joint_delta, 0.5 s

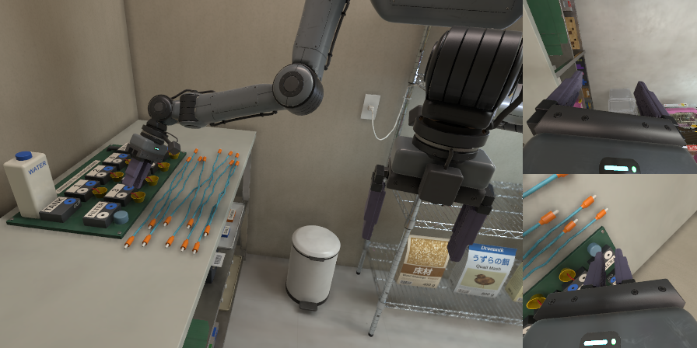R joints 28 -2 100 82 -17 -68 11, 308 -656 144, 51 -22 -83, 84 -7 54, 21. L joints 32 -14 -32 74 20 -110 15, 535 -31 336, 0 0 -100, 0 100 0, 94. Torso joints 727. Base. Camera 905 -124 590, -84 -25 -48, -32 95 6

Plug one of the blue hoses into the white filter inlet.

R572549556460734366638500 L500500500499500501500500 B500500500
